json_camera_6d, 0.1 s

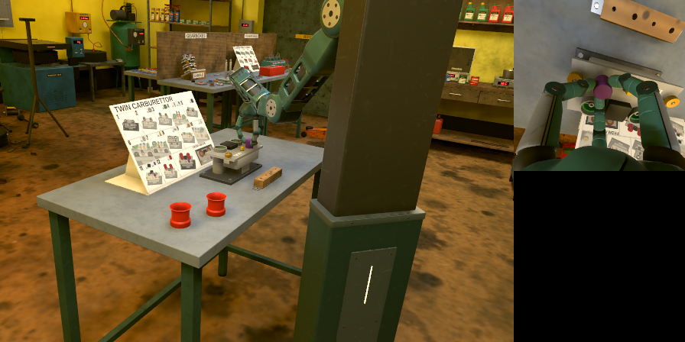R -24 -116 1528, -7 94 35, -67 21 -71, 25, tips 0 -16 151, 21 12 152, -19 11 152. Base. Camera 545, 7 -94 -35
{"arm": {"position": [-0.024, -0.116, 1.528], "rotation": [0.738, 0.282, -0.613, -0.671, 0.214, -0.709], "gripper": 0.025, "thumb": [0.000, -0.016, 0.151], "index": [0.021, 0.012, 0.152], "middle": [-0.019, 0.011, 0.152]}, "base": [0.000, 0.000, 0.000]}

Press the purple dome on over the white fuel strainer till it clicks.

{"arm": {"position": [-0.024, -0.126, 1.518], "rotation": [0.747, 0.279, -0.604, -0.662, 0.218, -0.717], "gripper": 0.027, "thumb": [0.000, -0.017, 0.149], "index": [0.022, 0.012, 0.151], "middle": [-0.020, 0.011, 0.151]}, "base": [0.000, 0.000, 0.000]}
